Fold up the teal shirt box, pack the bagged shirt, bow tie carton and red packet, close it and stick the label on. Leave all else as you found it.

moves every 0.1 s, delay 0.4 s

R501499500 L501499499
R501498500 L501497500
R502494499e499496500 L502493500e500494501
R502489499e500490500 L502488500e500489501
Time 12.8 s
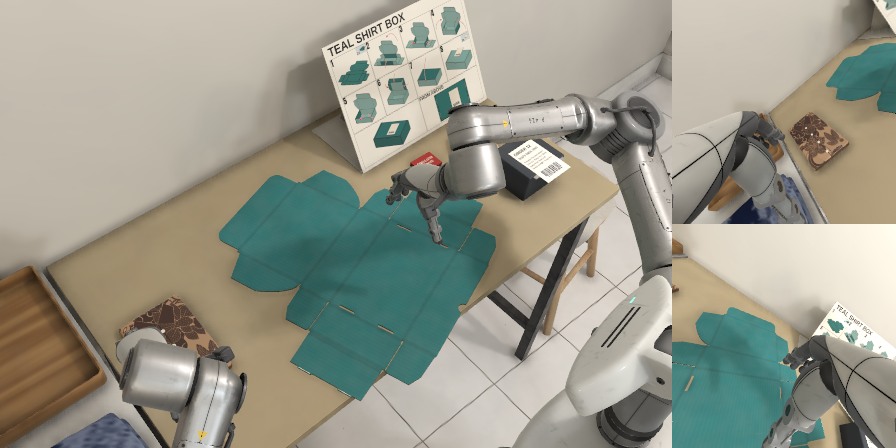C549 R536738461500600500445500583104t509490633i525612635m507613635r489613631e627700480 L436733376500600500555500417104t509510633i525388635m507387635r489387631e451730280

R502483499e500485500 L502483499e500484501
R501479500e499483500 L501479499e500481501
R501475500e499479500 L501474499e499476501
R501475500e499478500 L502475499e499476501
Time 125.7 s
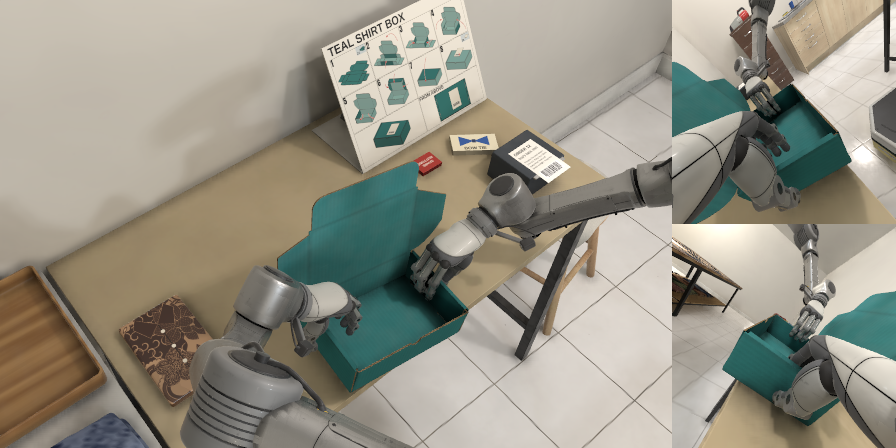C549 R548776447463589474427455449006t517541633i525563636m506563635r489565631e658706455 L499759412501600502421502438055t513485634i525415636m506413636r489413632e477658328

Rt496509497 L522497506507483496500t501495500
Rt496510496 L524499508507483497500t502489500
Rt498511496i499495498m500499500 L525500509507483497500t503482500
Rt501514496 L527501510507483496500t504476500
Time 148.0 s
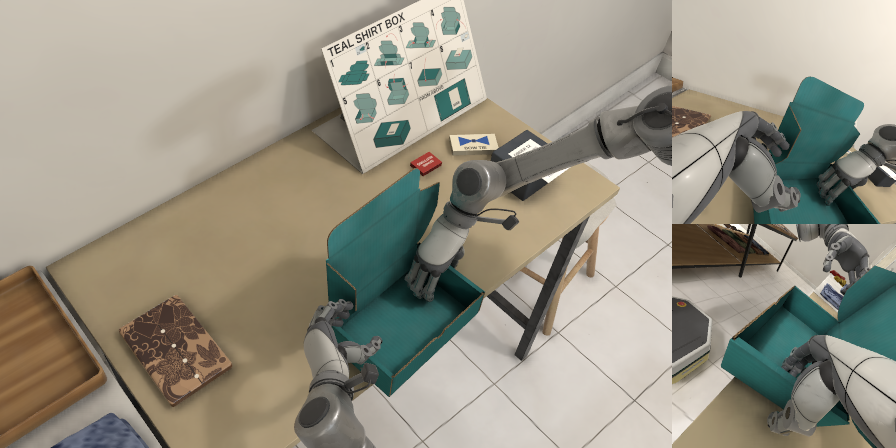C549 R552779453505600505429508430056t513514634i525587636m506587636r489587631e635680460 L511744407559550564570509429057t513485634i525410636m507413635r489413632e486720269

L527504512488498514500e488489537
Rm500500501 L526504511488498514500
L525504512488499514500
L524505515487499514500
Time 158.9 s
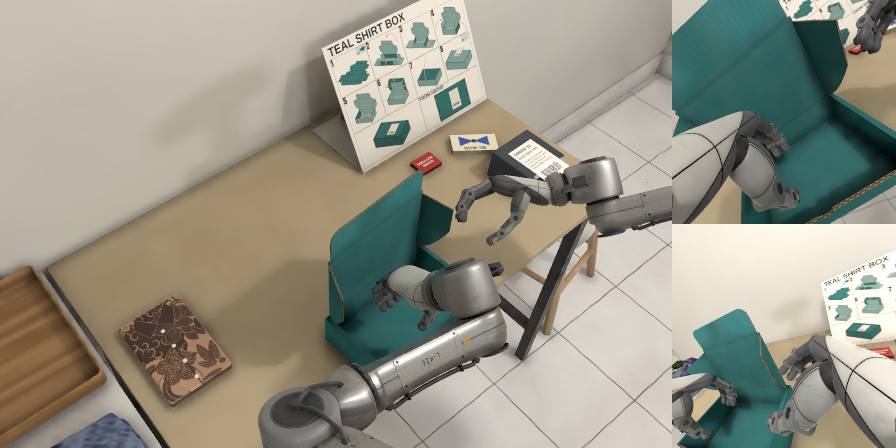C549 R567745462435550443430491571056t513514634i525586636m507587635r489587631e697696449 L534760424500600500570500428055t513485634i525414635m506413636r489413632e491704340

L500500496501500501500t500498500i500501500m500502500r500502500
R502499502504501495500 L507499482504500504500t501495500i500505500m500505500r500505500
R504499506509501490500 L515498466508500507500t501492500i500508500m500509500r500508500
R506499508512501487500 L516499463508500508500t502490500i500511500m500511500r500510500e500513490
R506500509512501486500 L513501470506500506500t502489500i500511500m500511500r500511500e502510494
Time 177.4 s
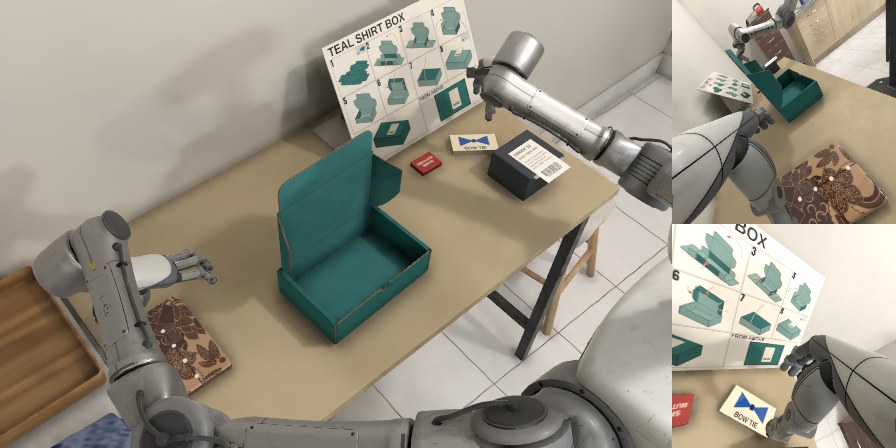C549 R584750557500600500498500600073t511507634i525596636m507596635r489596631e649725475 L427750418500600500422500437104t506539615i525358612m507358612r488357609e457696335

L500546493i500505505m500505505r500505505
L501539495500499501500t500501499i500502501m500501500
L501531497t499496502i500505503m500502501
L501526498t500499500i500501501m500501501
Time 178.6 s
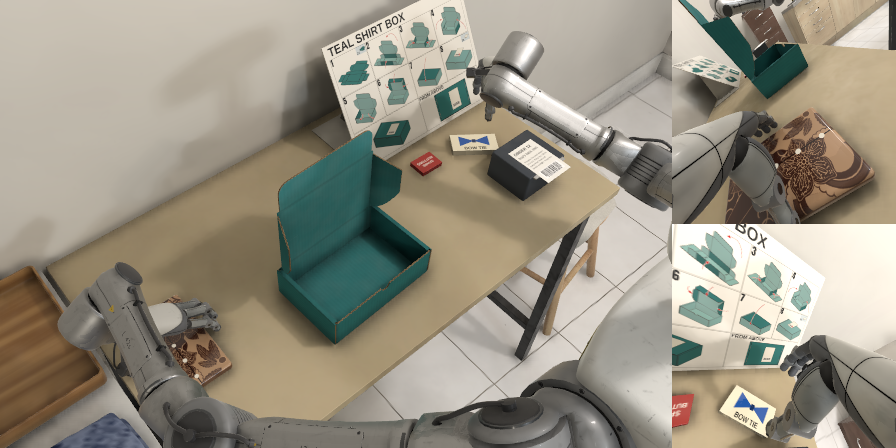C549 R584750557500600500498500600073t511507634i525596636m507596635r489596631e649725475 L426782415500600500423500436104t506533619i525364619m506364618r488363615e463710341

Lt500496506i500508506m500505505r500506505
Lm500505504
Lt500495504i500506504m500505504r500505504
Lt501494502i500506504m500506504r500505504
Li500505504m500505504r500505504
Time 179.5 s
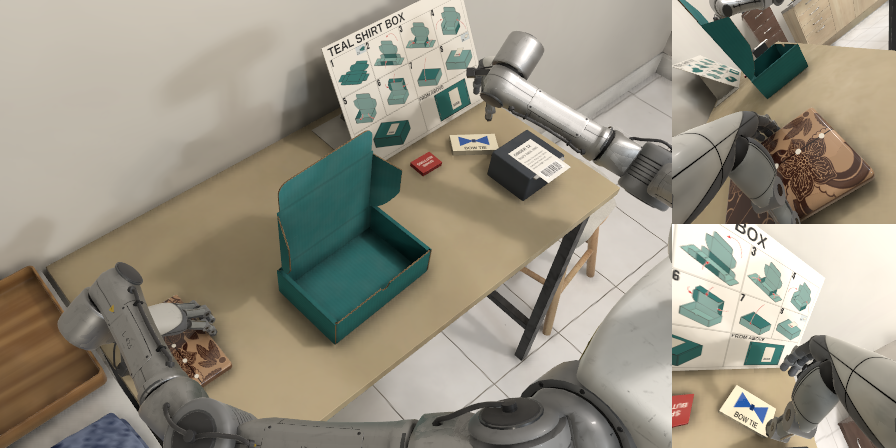C549 R584750557500600500498500600073t511507634i525596636m507596635r489596631e649725475 L426782415500600500423500436104t507527625i525374626m506372626r489372622e463710341

Lm500506503r500507504
Lm500506503r500507503
Lm500508504r500505503
Lr500500499
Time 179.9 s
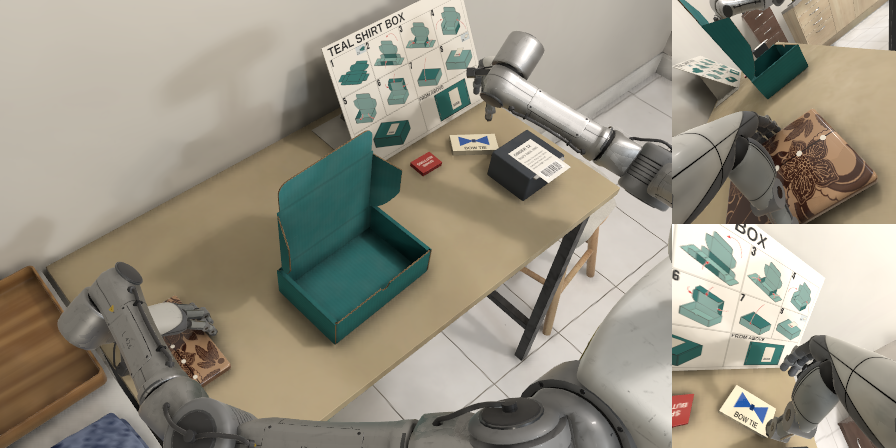C549 R584750557500600500498500600073t511507634i525596636m507596635r489596631e649725475 L426782415500600500423500436104t507527625i525373626m506377630r489378627e463709341

Lm500508503r500499499
Lm500510503
hold
hold
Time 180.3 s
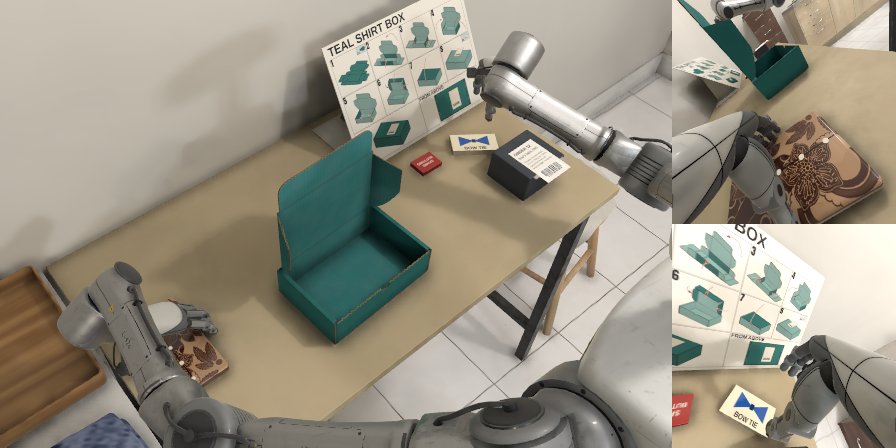C549 R584750557500600500498500600073t511507634i525596636m507596635r489596631e649725475 L427781415500600501423501436104t506531623i525373626m507379632r489384630e463709341

hold
Lm500509502
hold
hold
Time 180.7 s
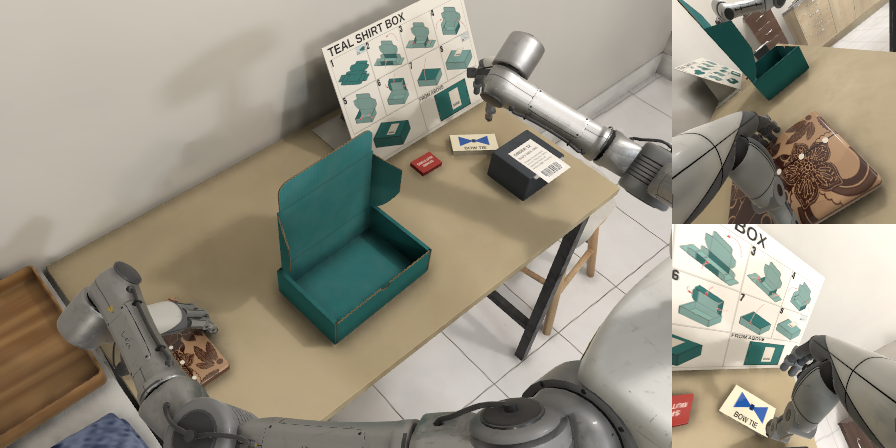C549 R584750557500600500498500600073t511507634i525596636m507596635r489596631e649725475 L427781415500600501423501436104t506530624i525373626m507380633r488382629e463709341

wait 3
Lt500495503i500505502m500505501
Lt499490505i500508503m500508501r500501500
Lt499488506i500509504r500502501
Lt499489505
Lt498489504i500505502m500511502r500503501
Lt498489504i500505502m500511502r500504501
Lt498490504r500504501
Lt498491503m500512502
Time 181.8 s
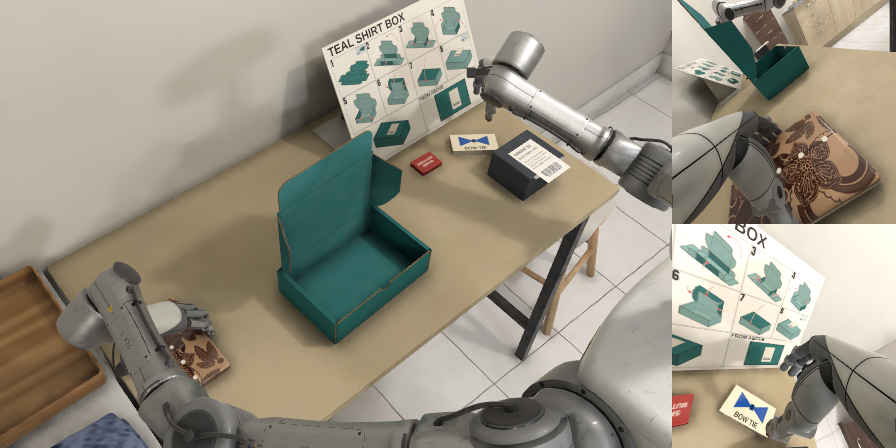C549 R584750557500600500498500600073t511507634i525596636m507596635r489596631e648725475 L427781415501600501423501436104t507525626i525380629m507381633r488381628e463709341

L501495498499499500500t498491503
L500482498t497491503e496491495
L501465498500498501500t497491503e490485485
L504452497500496501500t497490503m500508502
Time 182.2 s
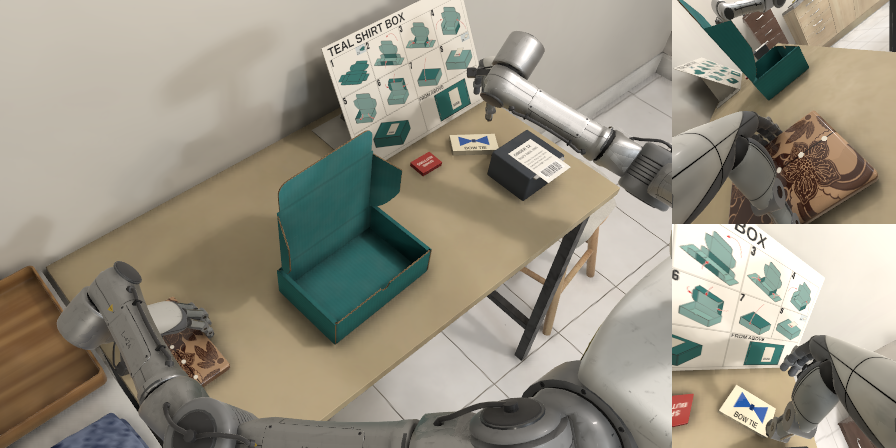C549 R584750557500600500498500600073t511507634i525596636m507596635r489596631e648725475 L427781415500600501423501436104t507523628i525382630m507382633r488383629e463709341

L511454493501493500500t497490503
L517464490502491499500t497491503r500502501
L526477484502488499500t498485503i500509504m500514501
L535485479502484499500t498485502
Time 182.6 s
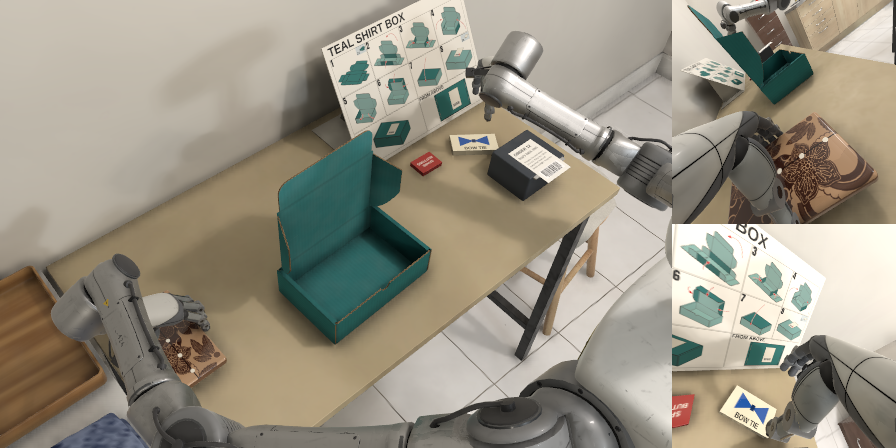C549 R583750557500600500498500600073t511507634i525596636m507596635r489596631e648725475 L426772415500600500425500434104t507522628i525384631m507386634r488385630e461706336

L543490474503482499500t497485502m500514500r501503501
L545491473504481499500t497489501i499509503m500515500r501504501
L546492473504481499500t496491501r500504501e509489446
L545492474503481499500t496491501r500504501e511488451
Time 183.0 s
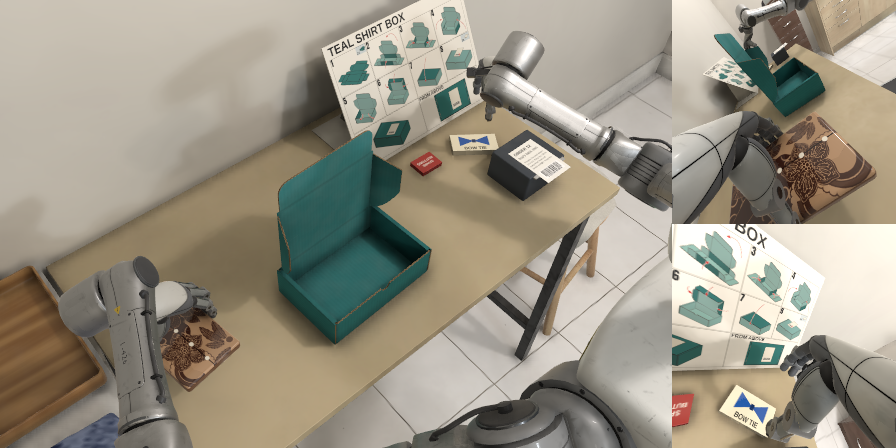C549 R584750557500600500498500600073t511507634i525596636m507596635r489596631e649725475 L435758410499600502436501423104t508518629i525385632m507386635r488385630e458702319

L545493478503482499500t495491501m500513501r500507502
L546493485503482499500t495491501
L546495495503482499500t495491501i500505502
L545496508503481499500t495491501r500504501
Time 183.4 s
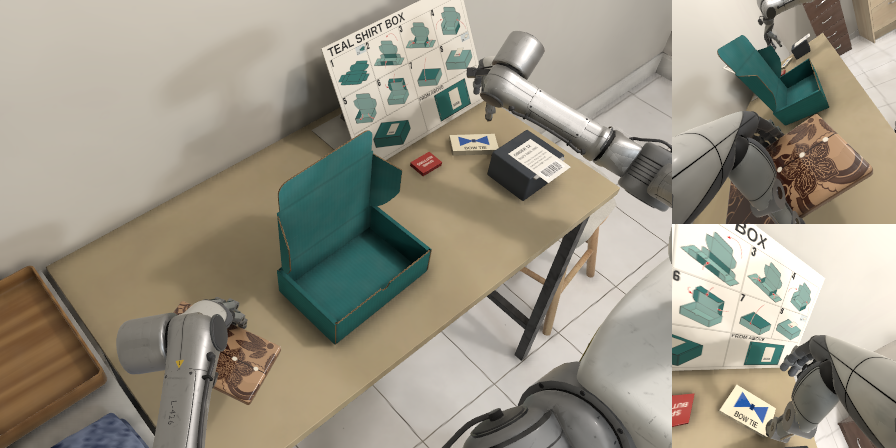C549 R584749556500600500498500600073t511507634i525596636m507596635r489596631e649725475 L454755399498600506460505409104t508514630i525387633m507389635r489387631e461699292

L543498519503481499500t494491500e519561519
L542499526503481500500t494492500e522568534
L542500529503481500500t494492500e524565544
L543499529503481500500t493492501
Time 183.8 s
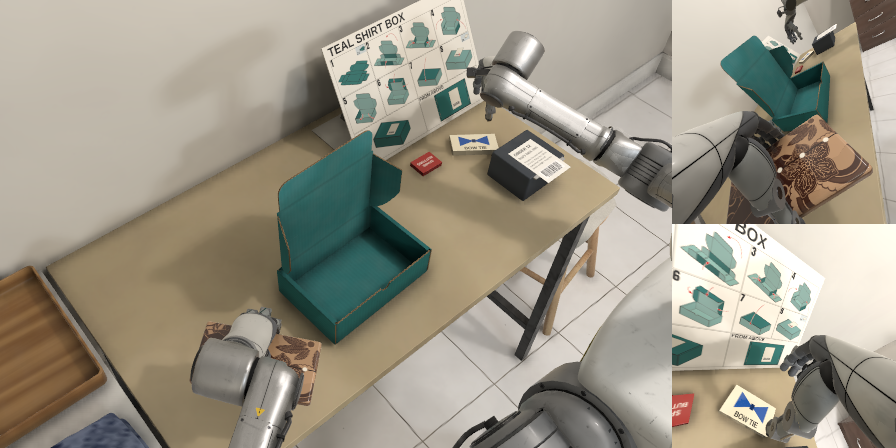C549 R584749556500600500498500600073t511507634i525596636m507596635r489596631e648725475 L473753395496600509486509401104t508514630i525388634m507390635r489390632e467701278

L542499531503481500500t493492501
L539500536503481500500t493492501i500504501
L535501542502482501500t493491500
L531502546502482501500t492491500
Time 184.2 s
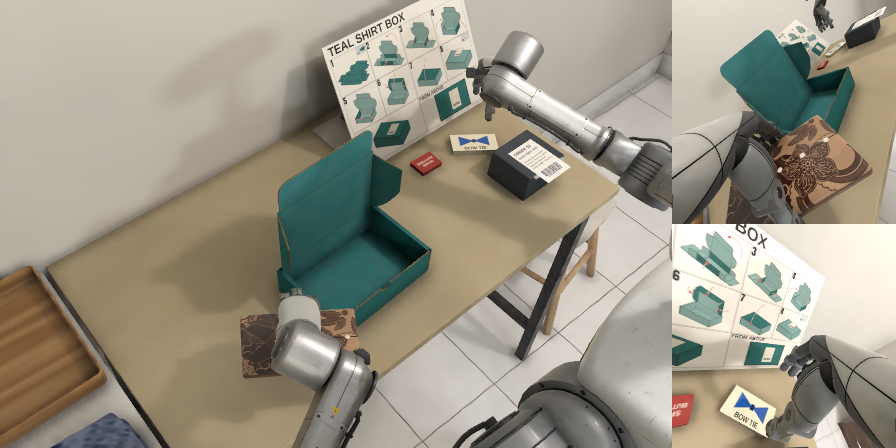C549 R584750557500600500498500600073t511507634i525596636m507596635r489596631e648725475 L488752405495599512511513401104t508514630i525388634m507390636r489390632e476727290

L528503549502482500500t492491500
L526503550503483500500t492492501i500503501e534511566
L522502549504485502500t492492500e530503558
L514500547507487505500t491492500e524498547
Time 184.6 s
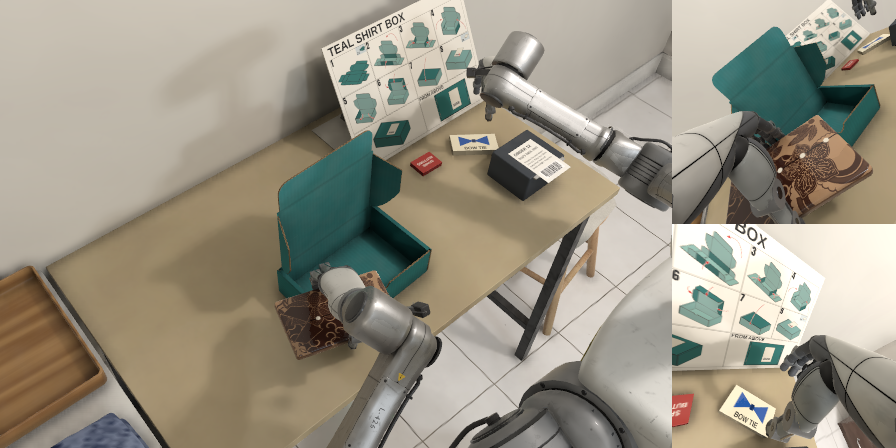C549 R584750557500600500498500600073t511507634i525596636m507596635r489596631e648725475 L503753420491599515538517409104t508514630i525389634m507391636r489390632e490747316

L504499543510491507500t491491500e513495532
L493498537512496510500t491491500i500503500
L489497524510499509500t491491500
L493498510506501505500t490491500
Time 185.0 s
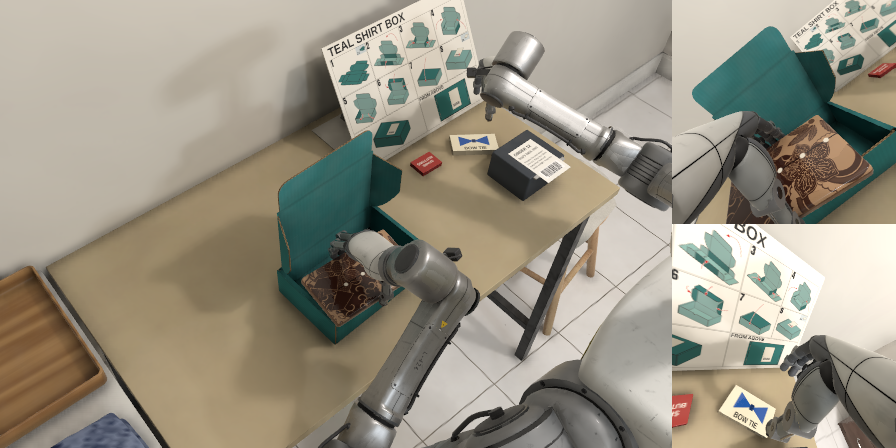C549 R584750557500600500498500600073t511507634i525596636m507596635r489596631e648725475 L515754444486598517561522424104t508514630i525388634m507391636r489390632e504753344

Lt490491501m501511501
L499500499t490491501
Lt490491501
L499506499t490491500i500502501
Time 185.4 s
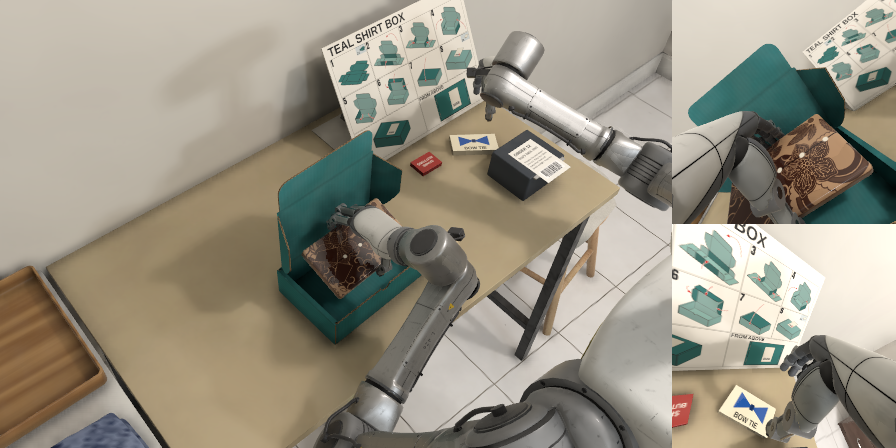C549 R584750557500600500498500600073t511507634i525596636m507596635r489596631e648725475 L512753458473592529563539433104t508514629i525389634m507391636r489390632e507751353

L499517499t490491500m500511500
L499525500497500498500t490491500
L498527500494500495500t490491500e501501499
L498528500492500492500t490491500e501500503
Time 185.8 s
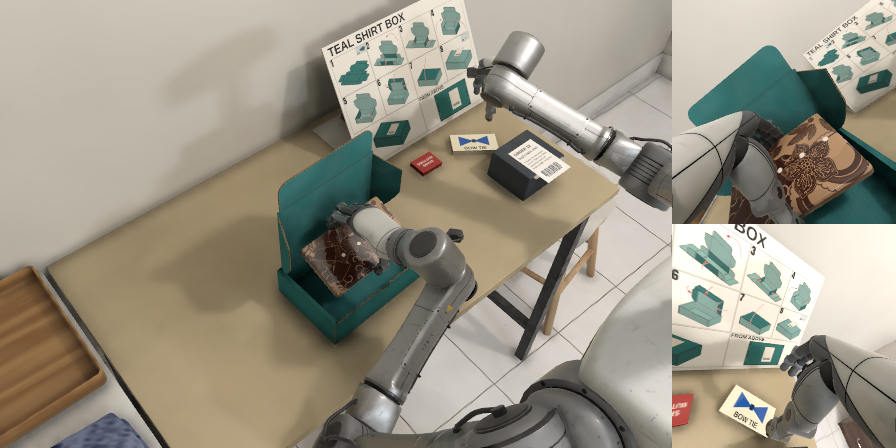C549 R584750557500600500498500600073t511507634i525596636m507596635r489596631e648725475 L512753459473591530562540433104t508514630i526389634m508391636r489390632e507751353

L498528500489500490500t490491500e502499506
L499526500488500489500t490491500
L499523500489500489500t490491500r501504501e499495510
L500520500490500490500t490491500e491491511
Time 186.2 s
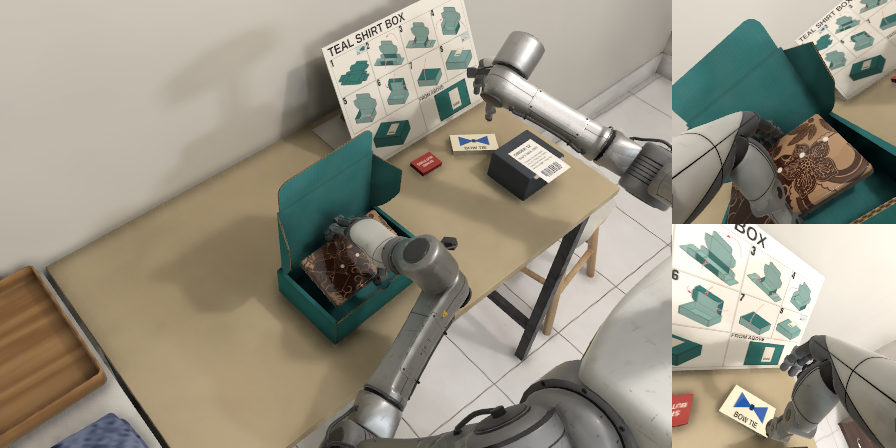C549 R584750557500600500498500600073t511507634i525596636m507596635r489596631e648725475 L512764459477594524564533430104t508514629i526388634m508391636r489390632e508752351

L499517500491500492500t490491500e489489511
L499512499493500494500t490491500
Lt490491500
Lt490491501r500503501
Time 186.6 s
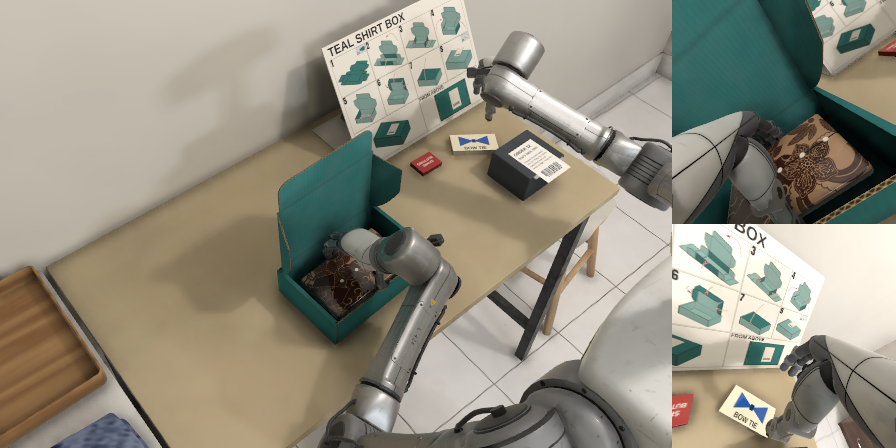C549 R584750557500600500498500600073t511507634i525596636m507596635r489596631e648725475 L512775459491599510567513427104t508514629i526388634m508391636r489390632e509752353

Lt490491501
Lt490491500
Lt490491500
Lt495496500i500501500m500506500r500502500
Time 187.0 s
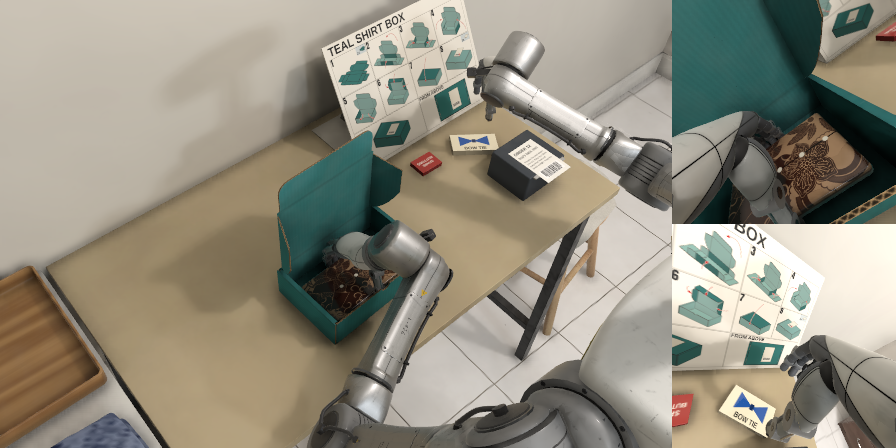C549 R584750557500600500498500600073t511507634i525596636m507596635r489596631e648725475 L512780459500600501568501426104t508514629i526388634m508390635r490390632e506749356

Lt500501500i500501500m500501500r500501500
L499500499i500499500m500499500r500499500
Lt500500499r500499500
L499499499t500500499i500499500m500499500r500499499
L500498499i500499500m500499500r500499499
L500498499t499504499i500496499m500495498r500494497
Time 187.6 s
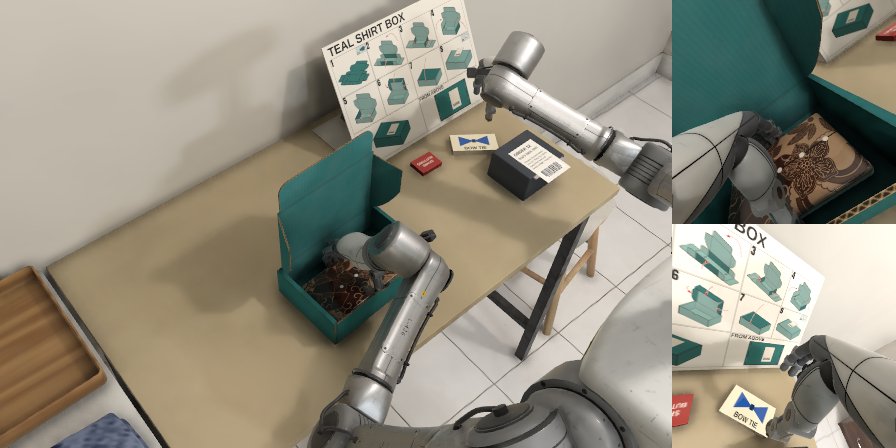C549 R584750557500600500498500600073t511507634i525596636m507596635r489596631e648725475 L512780459499600501568501426104t508516629i526388634m508390635r490389632e506749356

Lt499509498i499490495m499489494r500488493
Lt498512496i499488493m499486492r499489494
Li499493495
Lt499512494i500498498m499486494
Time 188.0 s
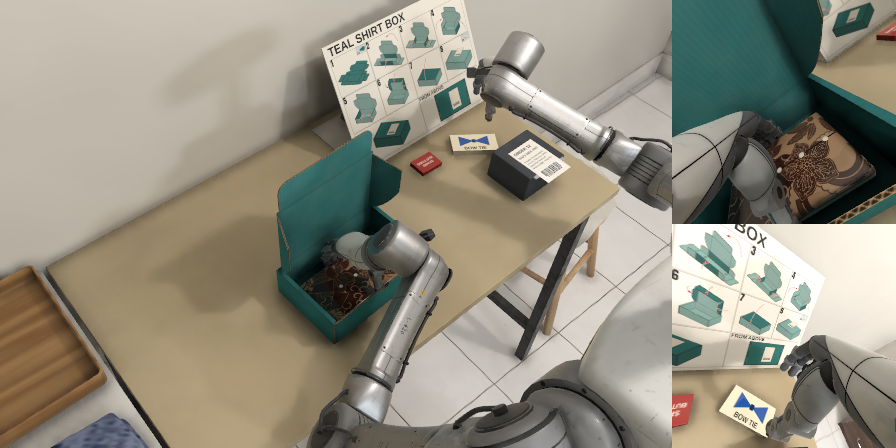C549 R584750557500600500498500600073t511507634i525596636m507596635r489596631e648725475 L512780459500600500568500426104t508518627i526385633m508387635r490387631e506749356

L500498499500500500500t498511495i500504502m499492498r499500500
Lt498500500i500509504m499499500r500504503
Lt498488503i499515505m500504501r500508505
Lt498473505i499520505m500510501
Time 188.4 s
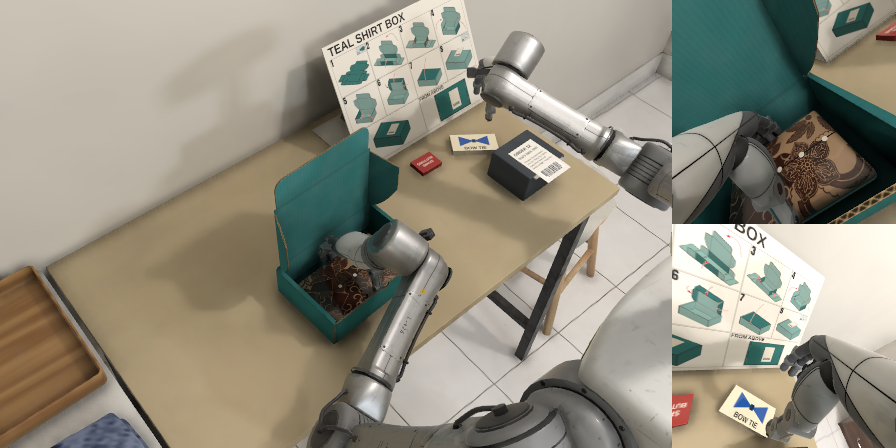C549 R584750557500600500498500600073t511507634i525596636m507596635r489596631e648725475 L512780459500600500568500426104t508519629i525375627m507383630r489376625e506749356

L500497498t498470505r500504502
L500493498t499464504i499523507m500517505r500503501
L500489499t499464503i499524508m500517505r500507502
L500483499t499466502i499524507m500517504r500507502
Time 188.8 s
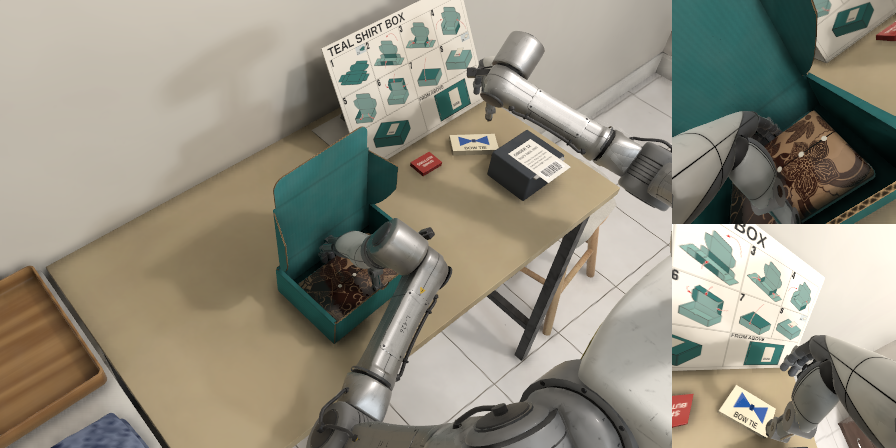C549 R584750557500600500498500600073t511507634i525596636m507596635r489596631e648725475 L512779459500600500568499426104t508518630i525382631m507382631r489381628e506749357

L500477499t498467502
L501467497t498467502i498520504r500508502
L503460495t498468502r500508502e494490512
L508458490t497470502e495491512
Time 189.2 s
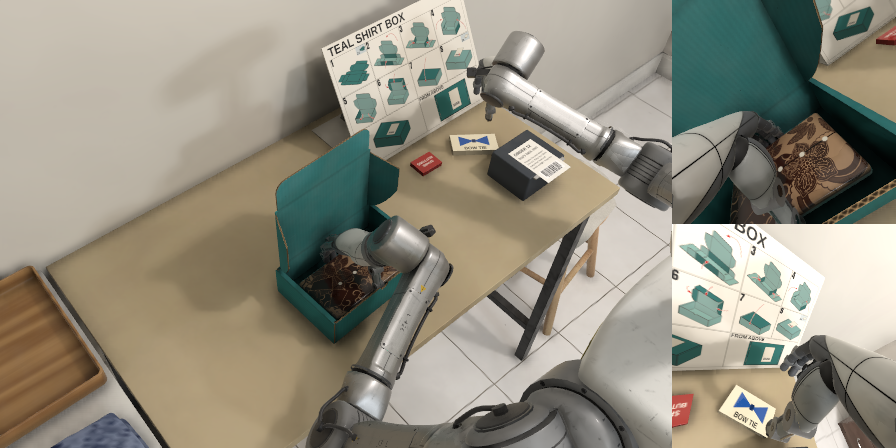C549 R584750557500600500498500600073t511507634i525596636m507596635r489596631e648725475 L512777459500600500568500426104t509512631i525386634m507387634r489386630e506748357

L511462486t497470501e498494510
L509476488t497469501
Lt497469501i499518503
L501498498t496470501
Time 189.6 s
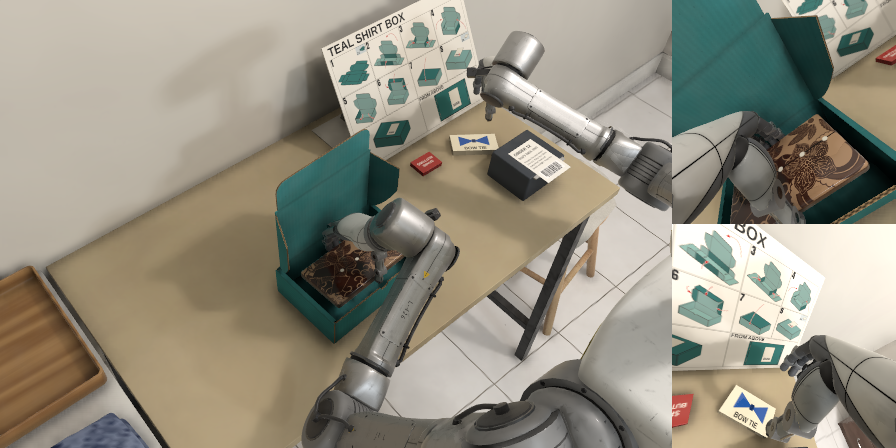C549 R584750557500600500498500600073t511507634i525596636m507596635r489596631e648725475 L513763458500600500568500426103t509509632i525389635m507389635r489390631e504746360

L500499499t496470500
L499500500500500501500t496471500
L496509503504500504500t495479501i499513503m500506501r500504501
L492518507508500506500t494490500i499508502m500504500r500503501
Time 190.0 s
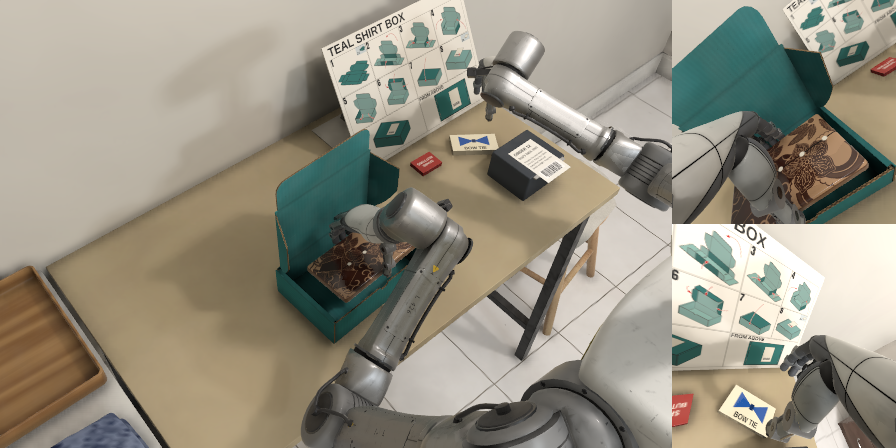C549 R584750557500600500498500600073t511507634i525596636m507596635r489596631e648725475 L516755455500600500568500426102t509508632i525389635m507390635r489390632e504745362

L491524507508500506500t494498498i500504501m501501500r500502500
L492527506506500505500t493501498i500502501m501501500
L494528504t493503497i500502501m501501500r501502500
L496528502t493492500i499506501m500506500r501504501e501504493
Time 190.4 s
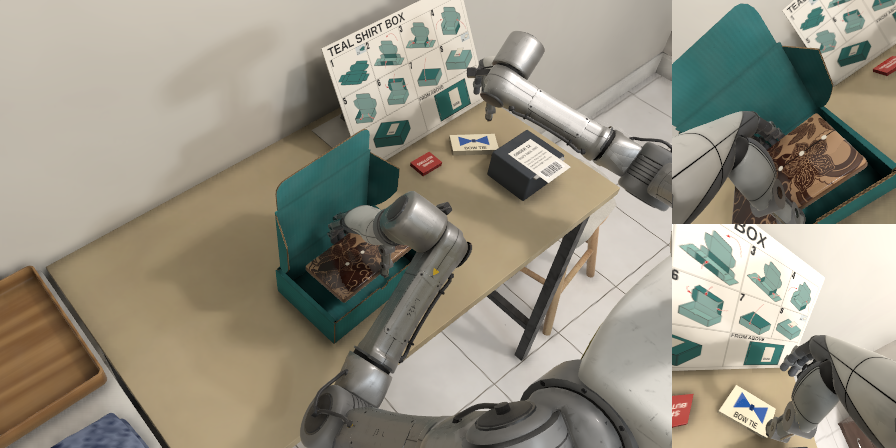C549 R584750557500600500498500600073t511507634i525596636m507596635r489596631e648725475 L515756456498600502568503426101t509506633i525388635m507389635r489389632e504745362

L499525500498500498500t494475502i499513503m500510501r500505501e501501498
L499523499495500495500t495466502i499517503m499511500r500506501e502500501
L500519499494500494500t495466502
L500515499495500495500t495465501i499522505m499517501r500509502
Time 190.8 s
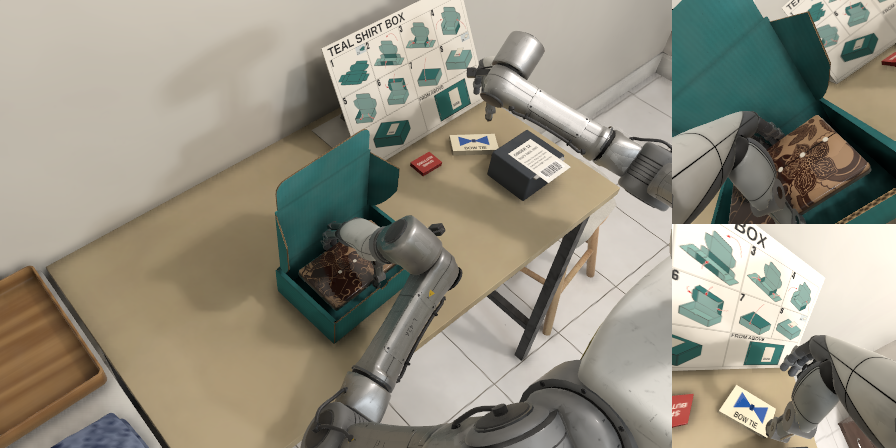C549 R584750557500600500498500600073t511507634i525596636m507596635r489596631e648725475 L511768459491599510567514427104t509511631i525387635m508388635r489389631e504748356

L500507498t494471501i499520505m500515502
Lt493478500i499515504m500513501r500508502
Lt492487500i500510503m500507501r501505501
Lt492494499i500507502m500505501r501504501
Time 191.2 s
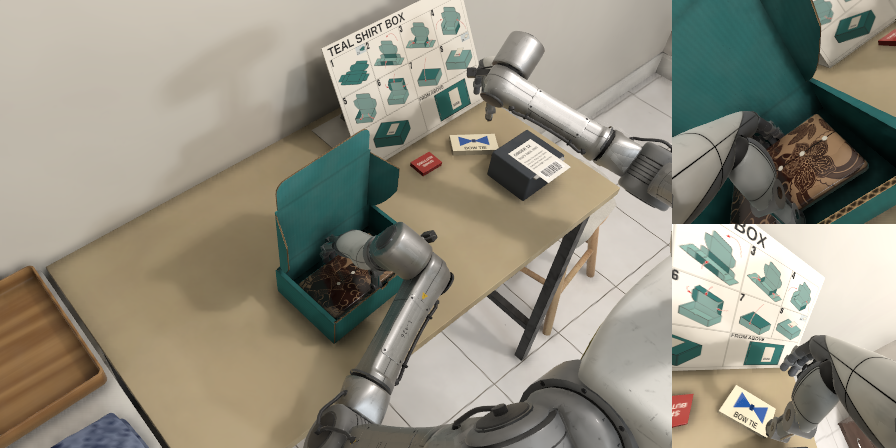C549 R584750557500600500498500600073t511507634i525596636m507596635r489596631e648725475 L511778459496600504568505427104t509508632i525387634m508387634r489387631e505749355

Lt493498500i500505502m500504501r500503501
Lt498499500i500503501m500502500r500502500
L500503498t500498501i500501500m500501500r499500500
Lt501496501i499500500m500499500r500499500
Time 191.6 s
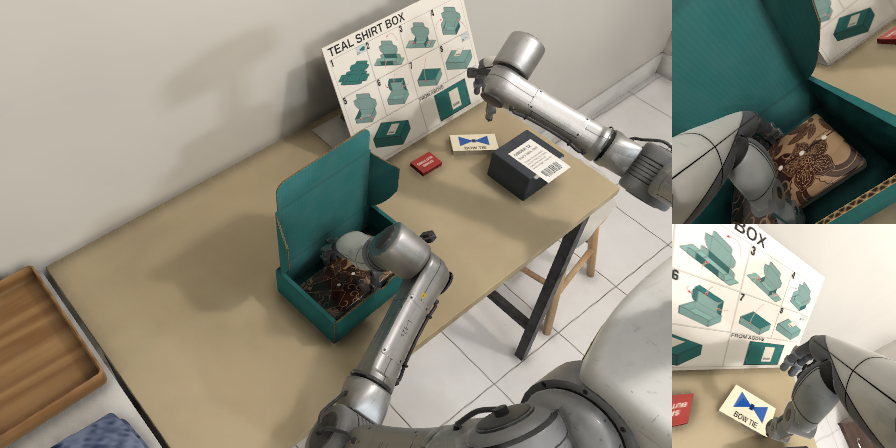C549 R584750557500600500498500600073t511507634i525596636m507596635r489596631e648725475 L511779459498600503568504426103t509506633i525386634m508388635r489388631e505749356

Lt501496501i500499499m500499500r500499500
Lt500497501i500497498m500499500r500499500
L500502498t500499501i500499498m500498499r500498499
Lt500503499i500496496m499495497r500495497
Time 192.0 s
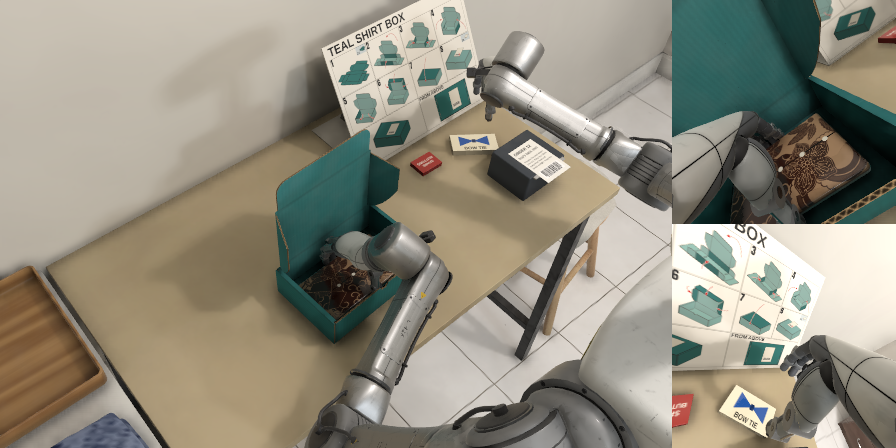C549 R584750557500600500498500600073t511507634i525596636m507596635r489596631e648725475 L511779460498600503568504427104t509512632i525385634m508387635r489387631e505749356

Lt499507496i500496494m499491494r500495496
Lt499510493i500488487m499490492r500489493
Lt499509494i500486488m499489492r500492495
Lt499507496i500493497m499489493r500496497
Lt499505498i500495499m499490497r500501501
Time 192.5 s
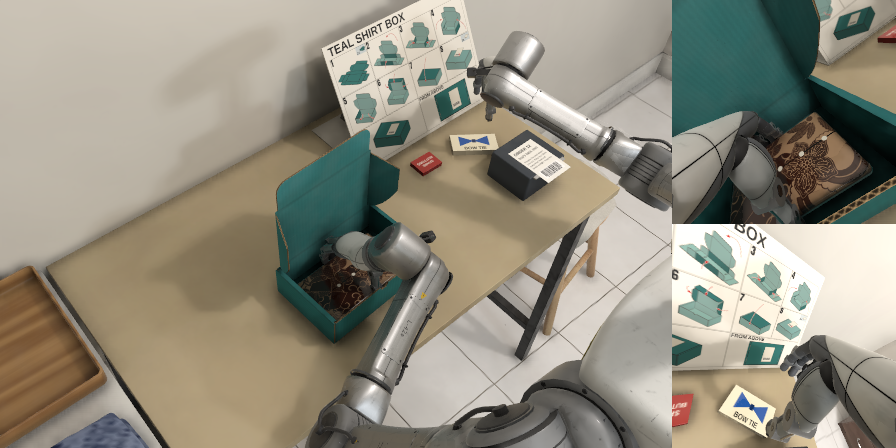C549 R584750557500600500498500600073t511507634i525596636m507596635r489596631e648725475 L511780459498600503568503427104t508514631i525381632m508383633r489383630e505749356

Lt499505498i500501502m500493498
Li500503503m500494499
hold
Li500504503
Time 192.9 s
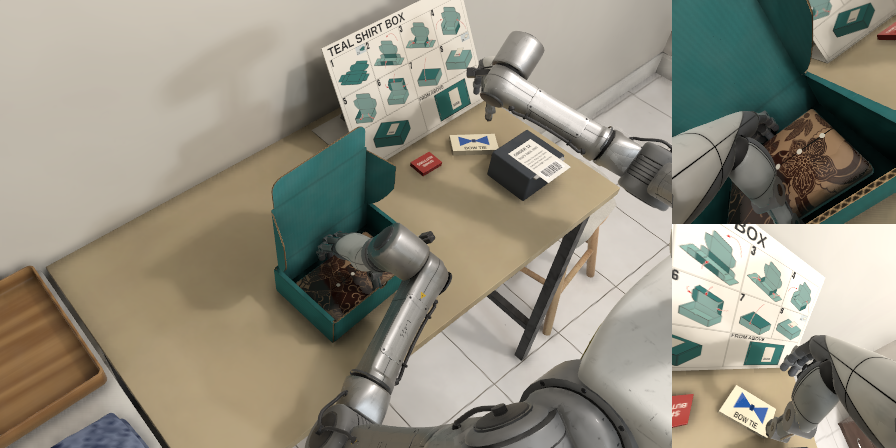C549 R584750557500600500498500600073t511507634i525596636m507596635r489596631e648725475 L511781459498600502568502426104t508516629i525371621m507379628r489374624e505749356

Lt499503499i500503502m500497499
Lt499494502i500504502m499500500r500503502
Lt499487503i500507502m500502500
L500498499t499490502i500504501m500502500
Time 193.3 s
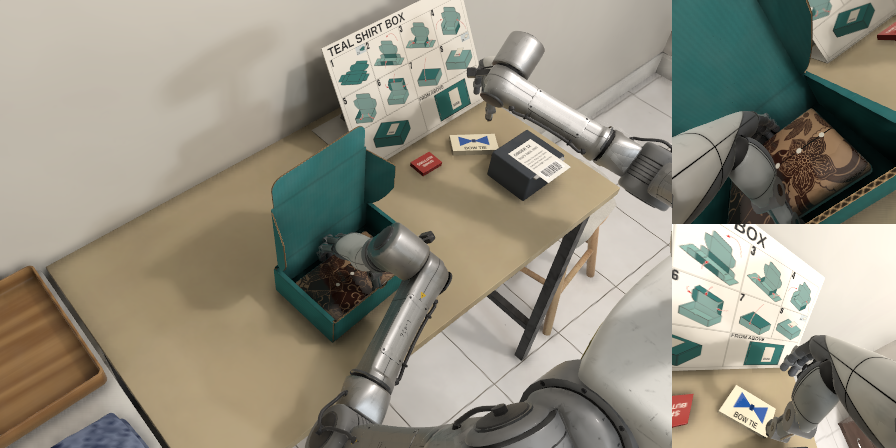C549 R584750557500600500498500600073t511507634i525596636m507596635r489596631e648725475 L511780459499600502568502426104t508515629i525372625m507377628r489375625e505749356

L500494498503500502500t499494502i500502501m500501501r500503501
L501490498505500504500t499497501i500501501
L501487497506500506500t499498501m500502501
L501486498506500506500t499499500m500501500
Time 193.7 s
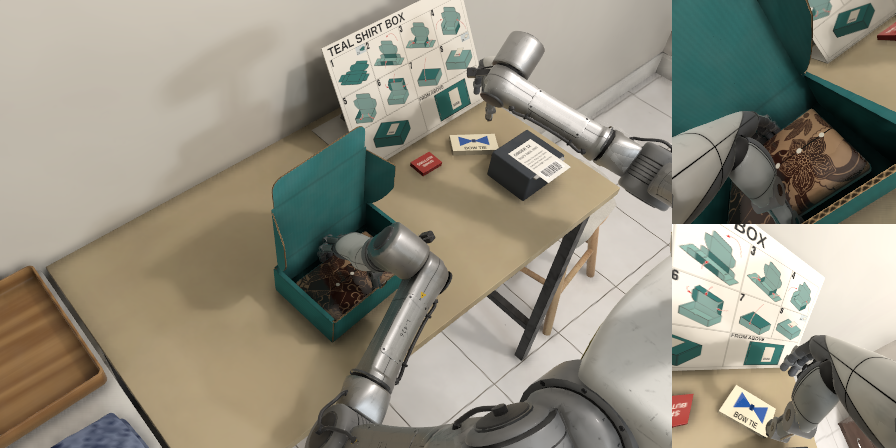C549 R584750557500600500498500600073t511507634i525596636m507596635r489596631e648725475 L511780459499600502568502426104t509513630i525376627m506377628r489377626e505749356

L501484498506500506500t499504498i500497498m500499499r500501500
L501484498506500505500
L500490498504500503500i500497499
Lt499503499i500500501m500499500r500498499
